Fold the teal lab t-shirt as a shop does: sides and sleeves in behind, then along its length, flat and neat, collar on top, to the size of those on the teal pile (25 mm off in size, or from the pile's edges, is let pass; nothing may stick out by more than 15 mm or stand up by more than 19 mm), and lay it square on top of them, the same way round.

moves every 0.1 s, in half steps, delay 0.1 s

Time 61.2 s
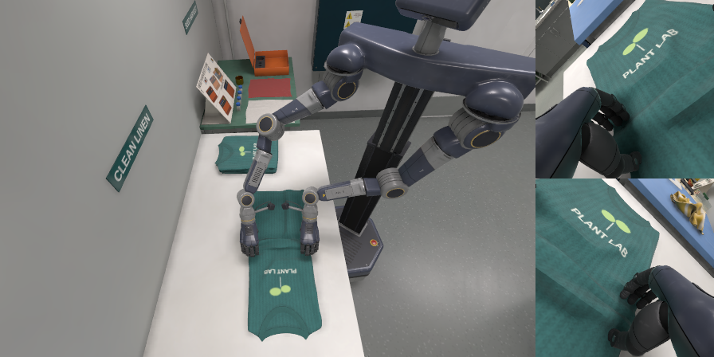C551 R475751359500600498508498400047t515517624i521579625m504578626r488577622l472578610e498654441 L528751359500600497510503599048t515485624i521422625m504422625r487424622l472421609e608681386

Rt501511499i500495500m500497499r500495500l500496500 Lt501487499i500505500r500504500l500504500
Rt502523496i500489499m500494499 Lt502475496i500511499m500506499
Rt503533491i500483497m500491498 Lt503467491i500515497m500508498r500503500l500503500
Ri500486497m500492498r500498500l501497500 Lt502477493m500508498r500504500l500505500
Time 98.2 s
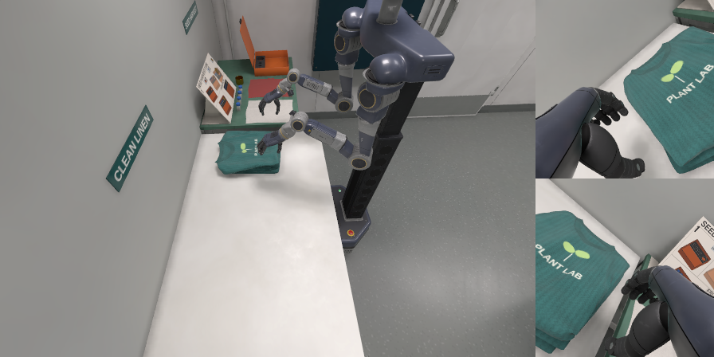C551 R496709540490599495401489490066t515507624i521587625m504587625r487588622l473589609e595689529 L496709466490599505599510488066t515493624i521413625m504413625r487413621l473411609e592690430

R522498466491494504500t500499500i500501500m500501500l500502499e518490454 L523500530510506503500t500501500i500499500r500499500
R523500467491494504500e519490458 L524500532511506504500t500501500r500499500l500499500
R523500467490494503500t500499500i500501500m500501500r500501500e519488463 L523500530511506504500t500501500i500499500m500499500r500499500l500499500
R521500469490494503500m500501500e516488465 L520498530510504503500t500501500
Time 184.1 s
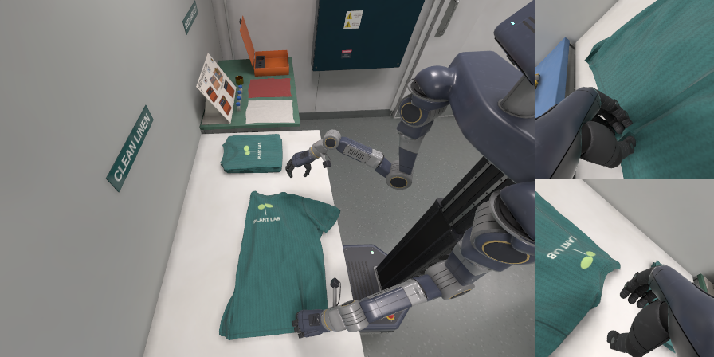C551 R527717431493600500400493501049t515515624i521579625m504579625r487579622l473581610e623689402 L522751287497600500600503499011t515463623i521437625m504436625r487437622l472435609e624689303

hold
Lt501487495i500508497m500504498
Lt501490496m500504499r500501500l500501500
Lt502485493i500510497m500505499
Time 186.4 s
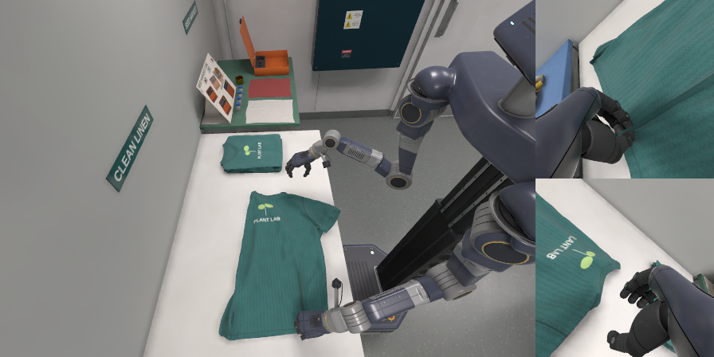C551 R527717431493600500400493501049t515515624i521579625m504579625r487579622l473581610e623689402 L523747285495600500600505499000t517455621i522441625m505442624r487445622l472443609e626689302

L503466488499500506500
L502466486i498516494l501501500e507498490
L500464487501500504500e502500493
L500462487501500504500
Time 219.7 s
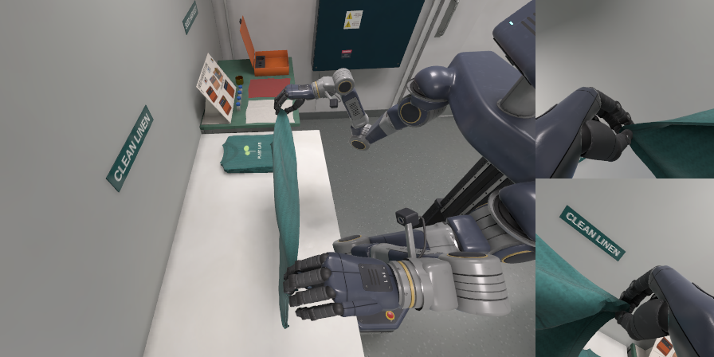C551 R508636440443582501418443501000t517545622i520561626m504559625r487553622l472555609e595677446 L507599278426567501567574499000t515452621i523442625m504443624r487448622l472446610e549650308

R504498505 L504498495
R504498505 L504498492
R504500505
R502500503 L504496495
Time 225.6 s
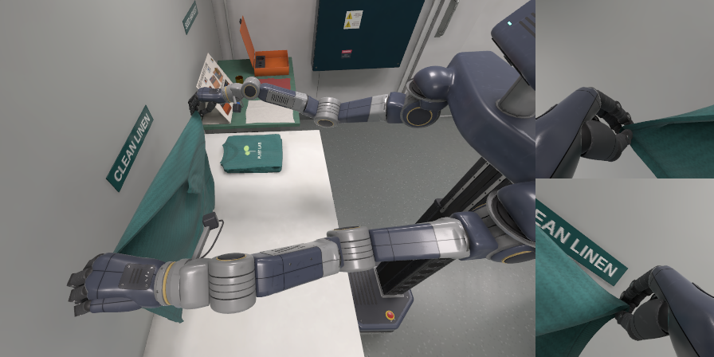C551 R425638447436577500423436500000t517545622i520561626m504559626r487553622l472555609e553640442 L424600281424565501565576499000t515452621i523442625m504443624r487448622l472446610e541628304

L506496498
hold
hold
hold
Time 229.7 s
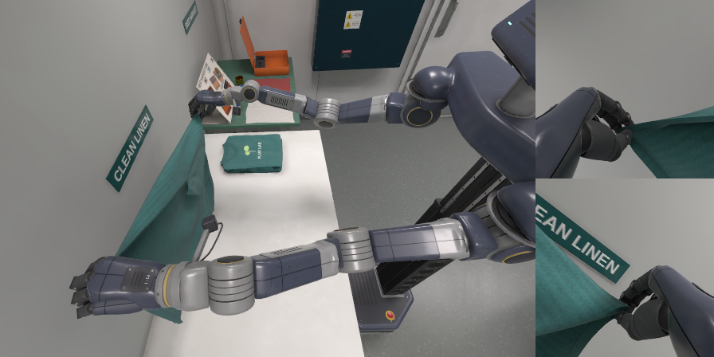C551 R426642447437577500423437501000t517545622i520561626m504559626r487553622l472555609e554642442 L425603281424565501565576500000t515452621i523442625m504443624r487448622l472446610e542631304

R529544498e519530508 L528544501501500494500
R532544499500500497500 L530544497501500494500
R536544498499500496500 L534544499501500494500
R538544497499500496500 L539546498501500494500
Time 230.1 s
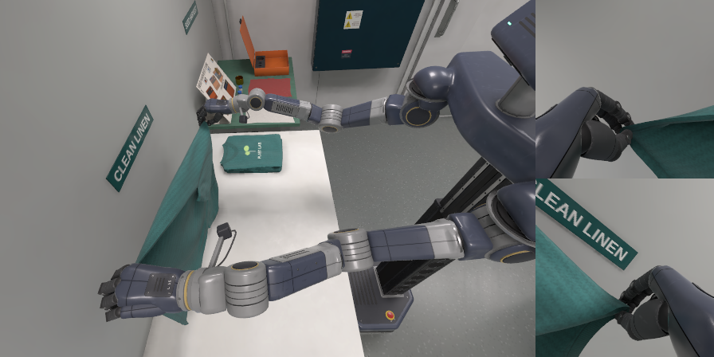C551 R432652447438579501421438501000t517545622i520561626m504559625r487553622l472555609e559650444 L431613281427568500568573500000t515452621i523442625m504443624r487448622l472446610e544640308

R540546497501500494500 L540546497501500494500
R544548499 L543548497500502493500
R547548499500500497500 L547548499500502493500
R550548500499500496500 L550548500501500494500
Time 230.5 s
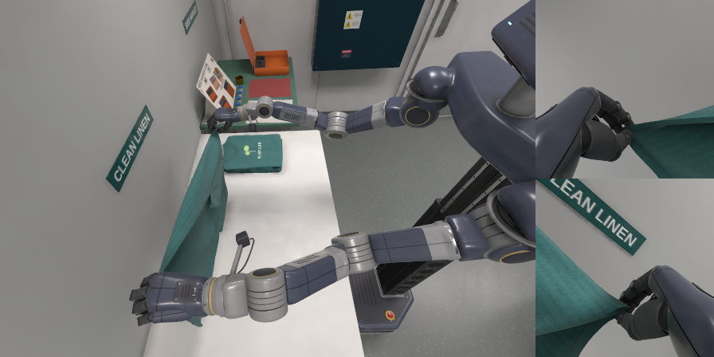C551 R440662446441581501419441501000t517545622i520561626m504559625r487553622l472555609e566660444 L439624281430571501571570499000t515452621i523442625m504443624r487448622l472446610e549650310

R554548499499500496500 L553548497501500494500
R557550499501500494500 L556550498500500493500
R559550498501498494500 L559552498500500493500e534542512
R560552497499498496500 L560552497501500494500e537542512
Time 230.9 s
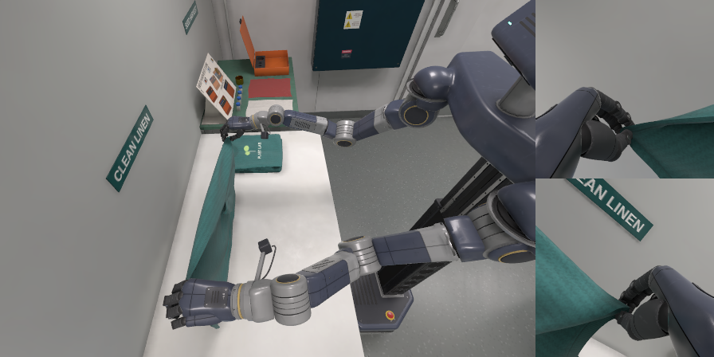C551 R452674447444583501417444501000t517545622i520561626m504559625r487553622l472555609e577670443 L450635281433574500574567499000t515452621i523442625m504443624r487448622l472446610e556661312

R562554498499500496500 L562552498501500494500
R563552500501500494500 L563554497500500493500
R564552499501500494500 L564554499501500492500
R564554499499500496500 L564556499501500492500
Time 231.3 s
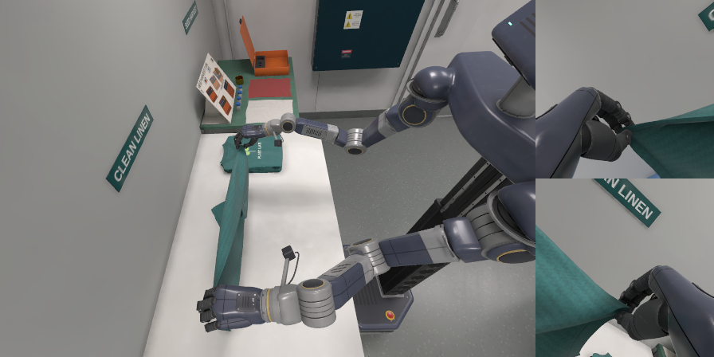C551 R465686446446584501416446501000t517545622i520560626m504559625r487553622l472555609e589679439 L464647281436577500577564499000t515452621i523442625m504443624r487448622l472446610e566671314

R564556499499500496500 L563556497500500493500
R563556500501500494500 L563558497500502493500
R563558497501500494500 L564558499502502493500
R566562498499500496500 L563558497502500493500
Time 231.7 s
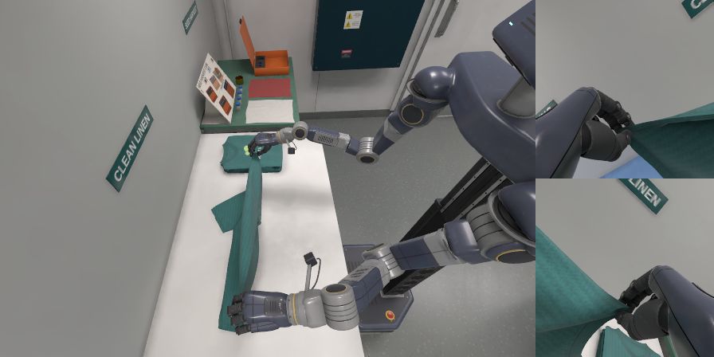C551 R479698446449586501414449501000t517545622i520560626m504559625r487553622l472555609e601685432 L478660280441580500580559499000t515452621i523442625m504443624r487448622l472446610e579680313

R569564498498500494500 L562558498500500493500
R570566500500500493500 L564558499500500493500
R570566500 L566558500501500494500
R572566498499500496500 L566558500501500494500
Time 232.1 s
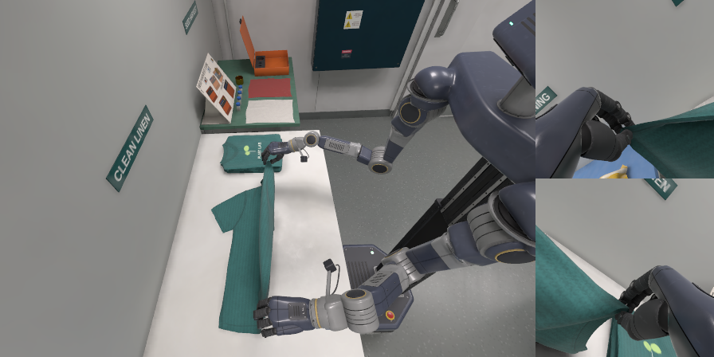C551 R496715446453588500412453501000t517545622i520560626m504559625r487553622l472555609e615690417 L493675280445583500583555499000t515452621i523442625m504443624r487448622l472446610e602688311

R572566498501500494500 L564556499501500494500
R569564498501498494500 L562556498500500493500
R564560499501500494500 L562556498500500493500
R560554500499500496500 L560556500501500494500
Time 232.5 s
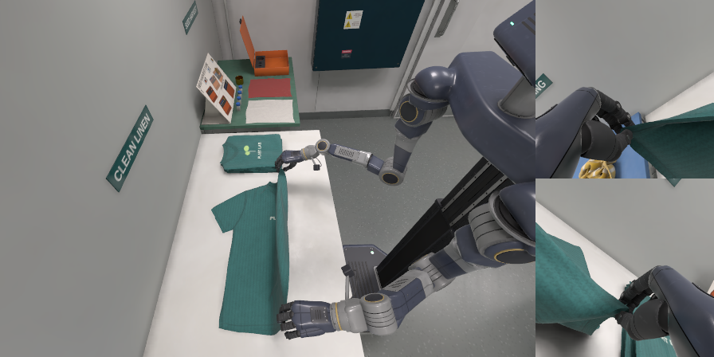C551 R509728445456590500410456501000t517545622i520560626m504559625r487553622l472555609e620690406 L506686280448586500586552499000t515452621i523442625m504443624r487448622l472446610e617690307

R554548502499500496500 L559556498501500494500
R550544502 L559556498500500493500
R543536500500500497500 L556556498500500493500e573476474
R537528502500500497500 L554556499500500493500
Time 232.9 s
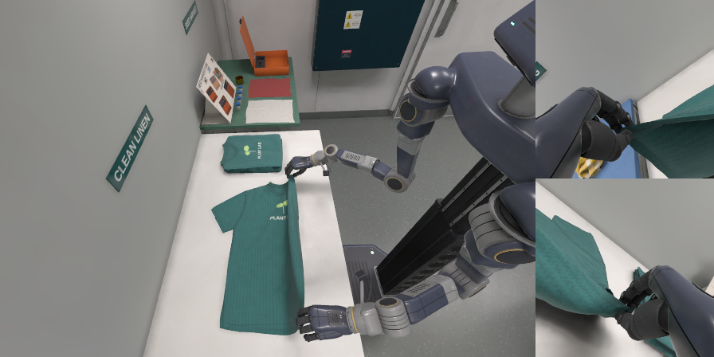C551 R521739445458591500409458501000t517545622i520560626m504559625r487553622l472555609e622689397 L519699280453588500588547500000t515452621i523442625m504443624r487448622l472446610e636687303

R532524503499500496500e494496482 L552556498500502493500
R530520503 L550556500501502492500
R524514499 L547556499501500492500
R520512500500498497500 L547554499500500490500
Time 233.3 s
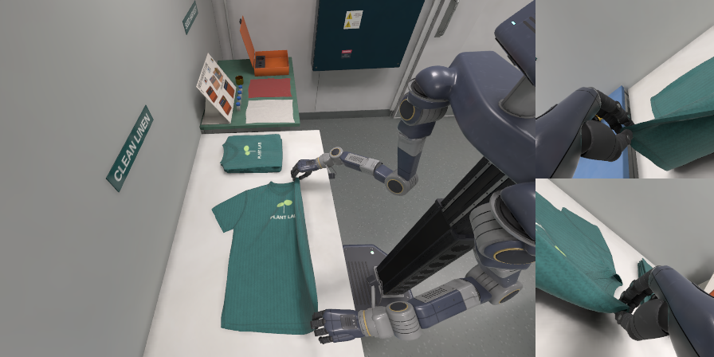C551 R529744446460592500408460501000t517545622i520560626m504559625r487553622l472555609e621688393 L530712280458591501591542499000t515452621i523442625m504443624r487448622l472446610e649681298

R516508501 L546552500500500490500
R511506502 L543550500500500490500
R507504500 L541548501500500493500
R506502501 L538546501500500493500
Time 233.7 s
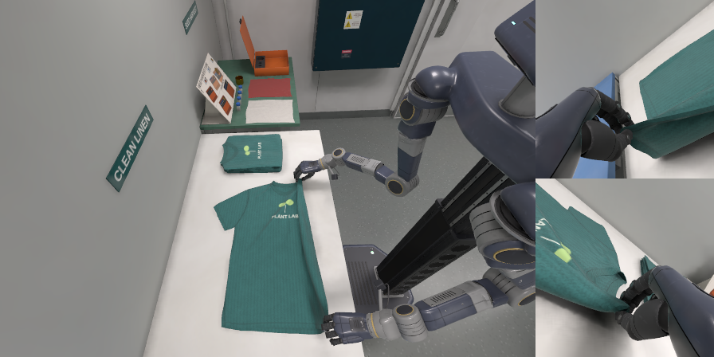C551 R532747446461592500408461500000t517545622i520560626m504559625r487553622l472555609e621687392 L540724280464593501593536499000t515452621i523442625m504443624r487448622l472446610e657676295

R506500501500500497500 L537544499500500490500
R504500499 L536542501500500490500
R503502500 L533540500500500493500
R503502500 L532538499500500493500
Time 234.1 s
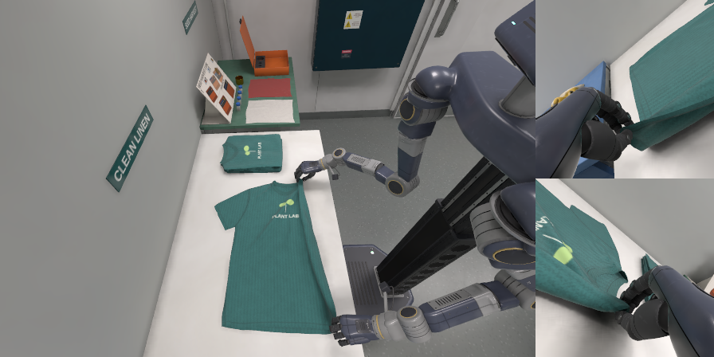C551 R533747446462593500407462500000t517544622i520560626m504559625r487553622l472555609e621687392 L548734280470596500596530499000t515452621i523442625m504443624r487448622l472446610e661673293

L530536500500500493500
L526530501501500494500
L516518501
hold
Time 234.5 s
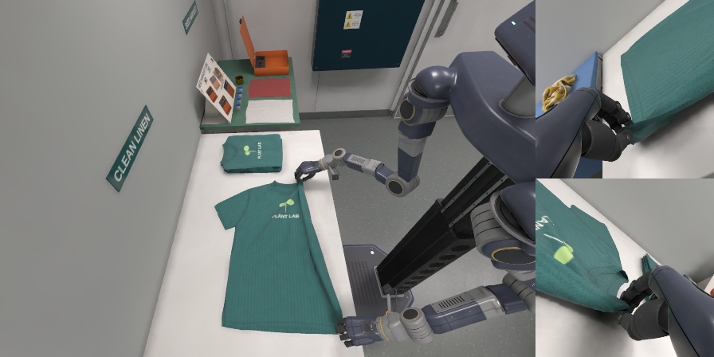C551 R533747446462593500407462500000t517544622i520560626m504559625r487553622l472555609e621687392 L554742279475597500597525499000t515452621i523442625m504443624r487448622l472446610e663671290

L503500500
hold
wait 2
R501500502 L500500500
L498500501
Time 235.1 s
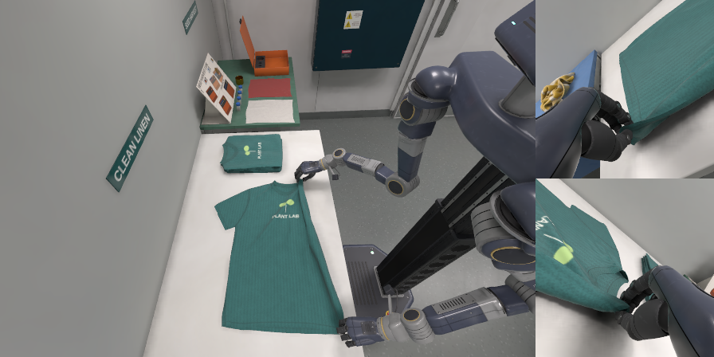C551 R533747446462593500407462500000t517544622i520560626m504559625r487553622l472555609e621687392 L555743280475597501597525499000t515452621i523442625m504443624r487448622l472446610e663670289

hold
hold
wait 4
Rt502521489i500482493m500491496 L506504501499500498500t503483491i497516494m500506498
Rt500511496i500488496m500495498r500502500l500502500 L511510502500500497500t502493497i497510496m500503499r500497500l500497500
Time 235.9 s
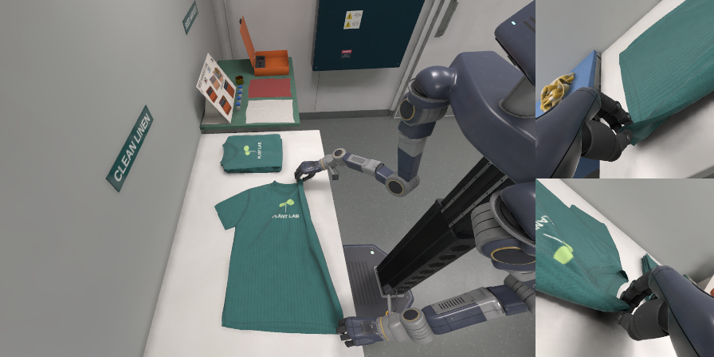C551 R533747446462593500407462500000t517544622i520560626m504559625r487553622l472555609e621687392 L555743280476597500597524499000t515452621i523442625m504443624r487448622l472446610e663671290

R503498500t499496500i500495498m500499499r500505500l500505500 L514512502500500497500t500507502i498502499m500499501r500494500l500495500
Rt498489502i499501499m500502500r500508500l499508500 L513510500500500497500t500515504i499497500m500495501r500492500l499492500
R503498500t498487502m500503500r500507500l500507500 L513510500500500497500t501517504m500494501r500493500l500494500
R504498502t498488502i500504500m500504500r500506500l501505500 L513510500499500496500t500513502i500496500r500495500l500495500
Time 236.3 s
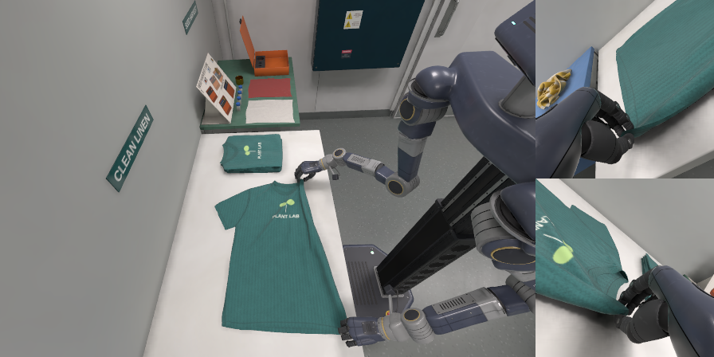C551 R533747446462593500407462500007t516538623i521559625m504559625r487559622l472561609e621687391 L557746280478598501598522499006t515462623i521441625m504441625r487441621l472440610e663670289

R503498500t500493501i500504500m500504500r500505500l501505500 L510504500i500496500m500496500r500495500l501495500
R503496500i500504500m500504500r500504500 L504498499500500500500
R503494500t501497500i500504500m500504500r500504500l500505500 L503496500t500503500i500495500m500496500r500495500l500495500
R503494500i500503500m500503500r500503500 L503494500l500496500
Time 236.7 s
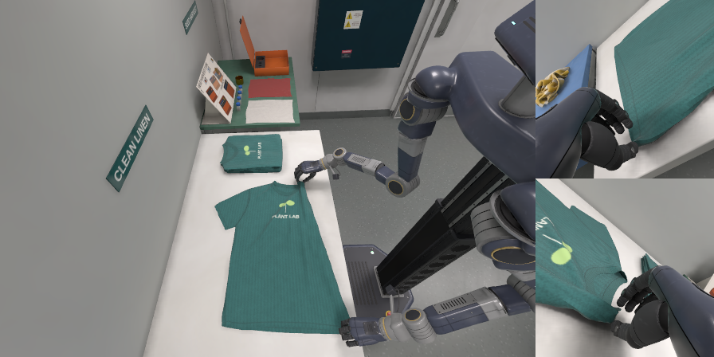C551 R533747446462593500407462500021t515529625i521564625m504564625r487565622l472567609e621687391 L559746280479598500598521499020t515471624i521436625m504436625r487436621l473434610e664670289

R503496500t500496500i500504500m500504500r500505500l500505500 L503494500t500505500i500495500m500495500r500495500l500495500
R503494500 L503494500t500503500
R504488502500500497500t500495500i500506500m500505500r500505500l500505500 L501490502t500506500i500495500m500494500r500495500l500495500
R504484502499500496500t500497500i500503500m500503500r500503500l500503500 L500486500500500497500t500503500i500497500m500497500r500497500
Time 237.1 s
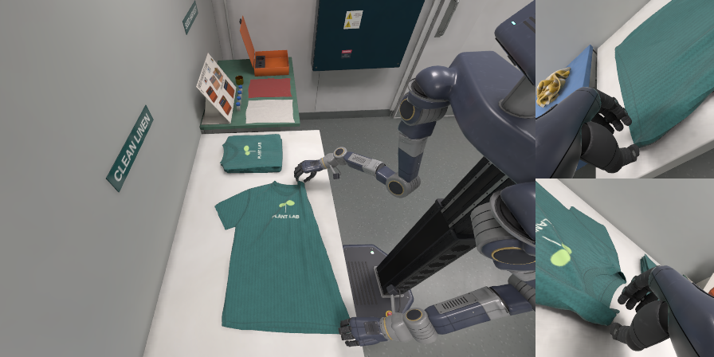C551 R534745446462593500407462500029t515525625i521568625m504569625r487570622l472572609e622687391 L559745280479598500598521499029t515475624i521431625m504431625r487430621l473429610e665669290

R501482502499500496500t500494500i500506500m500506500r500506500l500506500 L500484500501500494500t500506500i500494500m500494500r500494500l500494500
R500480500501500494500t500497500i500503500m500503500r500503500l500503500 L497482502499500496500t500503500i500497500m500497500r500497500l500497500
R492474499501500494500t500495500i500504500m500504500r500504500l500504500 L484474502t500504500i500496500m500496500r500496500l500496500
R482468499500500493500m500503500 L470466503500500497500t500503500
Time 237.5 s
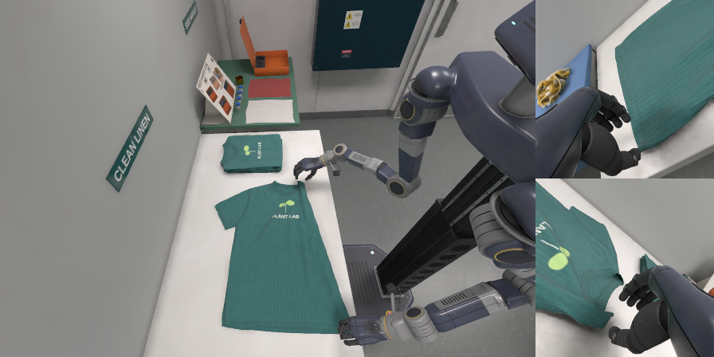C551 R534741446466594500406466500039t515520625i521574625m504574625r487575622l472577609e622687390 L559741280482598500598518499040t515480624i521426625m504426625r487425622l472423610e664670294

R476462498500500490500i500502500 L458460504i500498500r500498500
R472460496500500490500t500498500i500502500r500501500l500502500 L454458505i500498500m500499500r500498500l500498500
R468460494500502490500l500501500 L449456506499500498500m500499500r500499500
R465460494500500490500m500501500r500502500l500501500 L445456507t500501500m500498500r500499500
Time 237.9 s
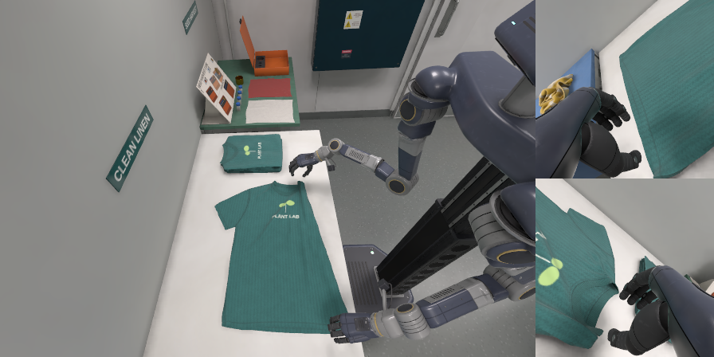C551 R528733445473596500404473501045t515517625i521577625m504577625r487577622l472579609e622688394 L549733281483599500599517499044t515483624i521423625m504424625r487423622l472421610e658676299

R462462493499500488500t500499500 L441462505500500497500m500499500
R461466495499500488500t500499500i500501500m500501500l500501500 L438468507t500502500i500499500m500499500r500499500l500499500
R458472494500500490500m500501500 L433476508500500497500
R454480492500500493500t500498500i500501500m500501500r500501500l500502500 L432484506i500498500m500499500r500498500
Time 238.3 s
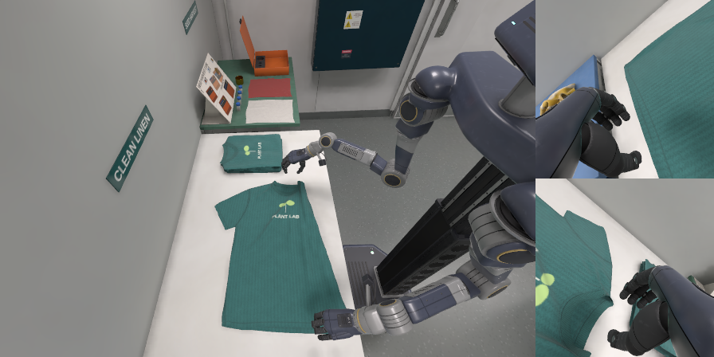C551 R520726444482598500402482501047t515516625i521578625m504578625r487578622l472580609e620689405 L535725282485599500599515499047t514484624i521423625m504422625r487422621l472420610e644684302

R453488491500500493500t500499500i500501500m500501500 L430492508499500498500i500499500r500499500
R453494491500500493500t500498500i500501500m500501500 L428498507499500498500t501501500i500499500m500499500r500499500l500499500
R451498492500500493500t500499500m500501500 L426500508500500497500m500499500r500499500
R450500493501500494500i500502500m500501500r500501500l500501500e462488562 L426500508500500497500t500502500i500499500m500499500l500498499
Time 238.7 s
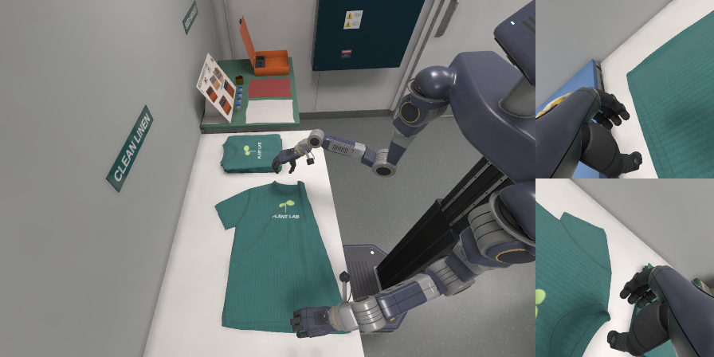C551 R509724442488599500401488501049t515515625i521579625m504579625r487579622l472581609e614689419 L519724284488599500599512499049t515485624i521421625m504421625r487421621l472419610e626689305

R448502492499500496500t500499500m500501500 L426502506499500496500m500499500r500499500
R448504492499500496500m500501500r500502500l500501500 L426504506i500498500m500499500r500499500
R449506489499500496500m500501500 L428506507499500498500t500501500m500499500l500499500
R449508489500500497500t500499500i500501500m500501500l500501500 L429508506500500497500t500501500m500498500r500498500
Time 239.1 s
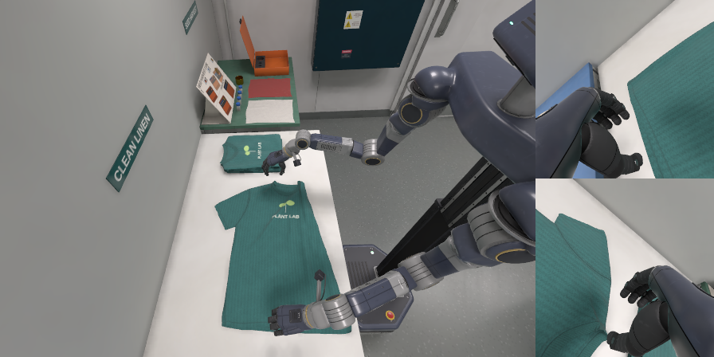C551 R496725440494600500400494501051t515514625i521580625m504580625r487581622l472583609e602685433 L500725286491600500600509499052t515486624i521420625m504420625r487420621l472417609e602689310

R449510489500500497500m500501500 L432512506500500497500m500499500
R450512490500500497500t500498500i500501500m500501500r500501500l501502500 L434514505499500496500t500501500i500499500m500499500l500499500
R454516492m500501500 L438516504t500501500
R457518493500500500500i500501500m500502500r500502500 L442516504499500498500t500502500i500499500m500499500r500499500l500499500
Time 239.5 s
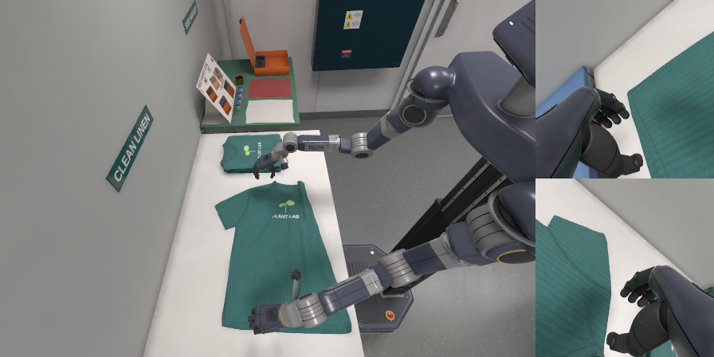C551 R485728438496600500400496501053t515513625i521581625m504581625r487581622l472584609e593681437 L487728287495600500600505499053t515487625i521419625m504419625r487418621l472416609e590685311

R460518493m500501500 L448518504499500498500
R465516494 L455516504499500498500
R481510495 L476510501
L494502499
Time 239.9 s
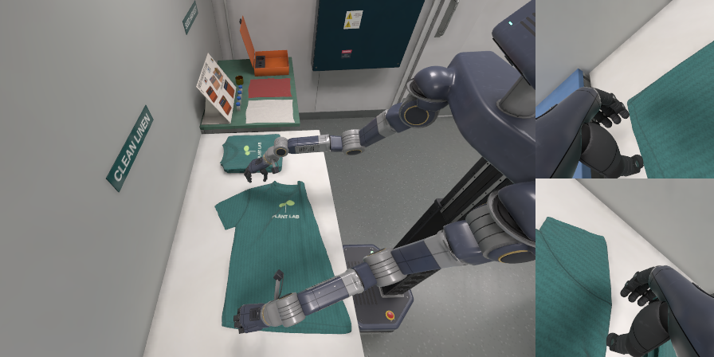C551 R476732437497600500400497501055t515512625i521582625m504582625r487583622l473585609e582676438 L475732288497600500600503499056t515489625i521418625m504418625r487417621l472416609e577679310

hold
hold
hold
hold
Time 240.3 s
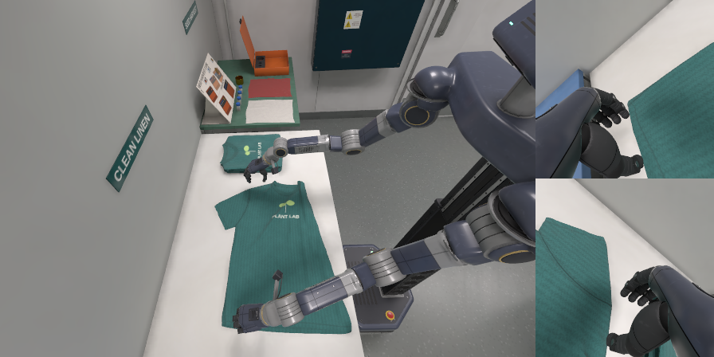C551 R477732437496600500400496501055t515512625i521582625m504582625r487583622l473585609e583676438 L475732288496600500600504499056t515489624i521418625m504418625r487417621l472416609e577679310

R507506500 L501508502
R513514500 L500514503
R518520501 L500520503502500499500
R518520501500500497500 L500522503
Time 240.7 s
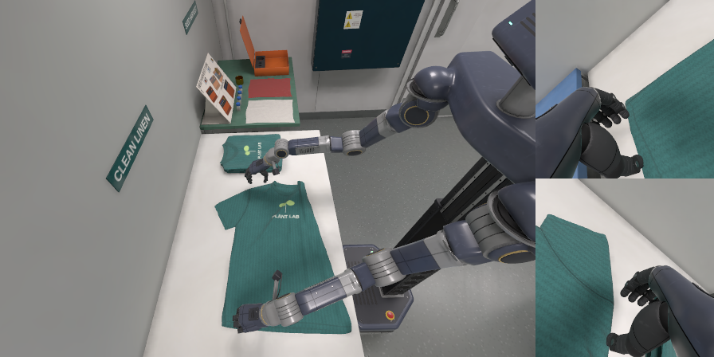C551 R478735437496600500400496501055t515512625i521582625m504582625r487583622l473585609e584677437 L475735288497600500600503499056t515489624i521418625m504418625r487417621l472416609e577679310

R517522499 L499524506
R514526499r501500500 L498526504
R513528500 L500528503
R513528500 L500528503
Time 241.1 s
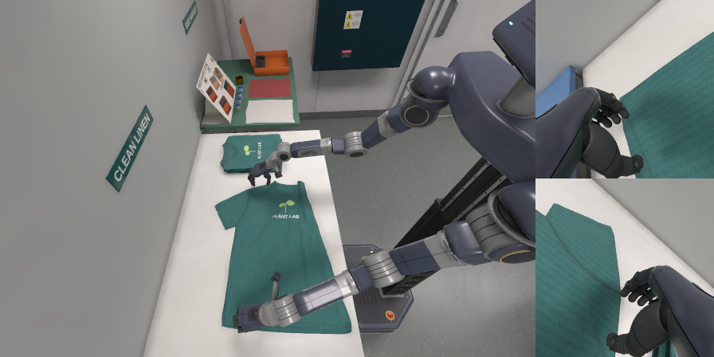C551 R481740437498600500400498501055t515512625i521582625m504582625r487583622l473585609e586678436 L474741289497600500600503499056t515489624i521418625m504418625r487417621l472416609e575678309

R510528500 L500528500
R509528498 L502528499
R507528500 L503526500
R506526501 L501524502
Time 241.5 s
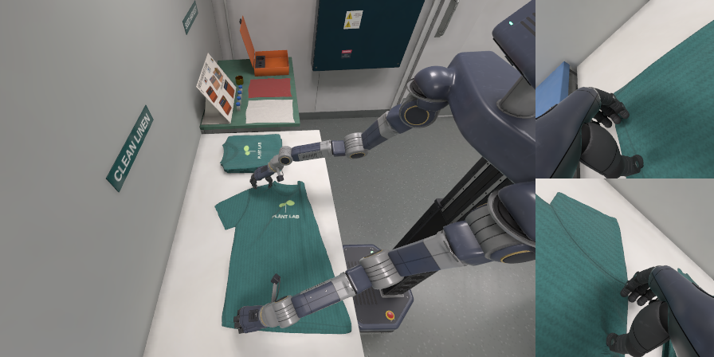C551 R483747437498600500400498501055t515512625i521582625m504582625r488583621l473585609e586679435 L474747290497600500600503499056t515489624i521418625m504418625r487417621l472416609e574678308

R504522499 L501522502
R504518499 L503518500
R503510500
L504506499t500498500
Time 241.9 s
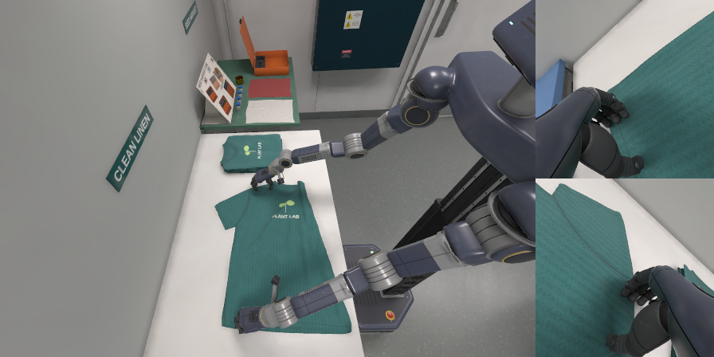C551 R483751438497600500400497501056t515511625i521582625m504582625r488583621l473585609e586679435 L474751290497600500600503499057t515490624i521418625m504418625r487417621l472416609e572676307

Lt500499500
hold
Rr500496500l500497500 Lr500503500l501503500
Rt500508499i500496500m500498499r500493500l500494500 L504506502500500500500t500491500i500504500m500502500r500506500l501506500
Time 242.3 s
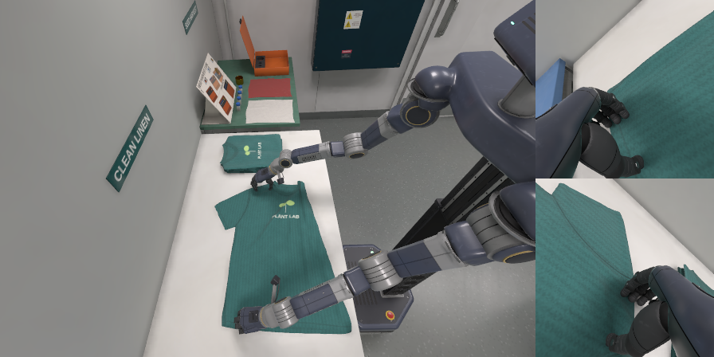C551 R483751438498600500400498501056t515511625i521582625m504582625r488583622l473585609e585679435 L474751290497600500600503499056t515490624i521418625m504418625r487417621l472416609e572676307

Rt501517498i500491500m500495499 Lt501482498i499509499m500504499
Rt501524496i499488499m500493499l500496500 Lt501476496i499512499m500506499r500504500
R503504498t501517497m500494500r500496500l500496500 Lt501481497i500510499m500507499r500504500l500504500
Rt500507499i500494499m500494500r500494500l500493500 Lt500493499m500506500r500506500l500506500
